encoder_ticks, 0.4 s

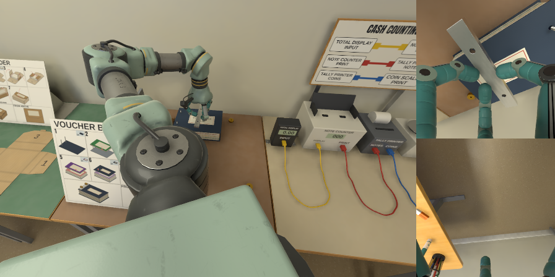R joints 38 106 -57 81 -101 89 105, 245 -708 199, 0 0 -100, 90 44 0, 142, tips 0 -101 134, 88 51 134, -88 50 134. L joints 90 109 -103 96 -118 92 113, 211 658 125, 0 -1 -100, -89 46 -1, 22, tips 0 23 133, 15 -9 132, -14 -9 132. Torso joints 408. Base. Head 72 47. Camera 47 75 642, 21 64 -74, 95 -32 0
2479,3253,1398,2970,905,3057,3239,142,0,-101,134,88,51,134,-88,50,134,3075,3285,873,3139,704,3093,3330,22,0,23,133,15,-9,132,-14,-9,132,408,0,0,2048,2862,2586

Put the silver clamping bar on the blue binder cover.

2478,3252,1400,2969,903,3059,3239,142,0,-101,133,87,50,134,-88,50,134,3112,3304,766,2914,789,3007,3128,7,0,20,131,14,-6,131,-14,-5,131,407,0,0,2048,2860,2586
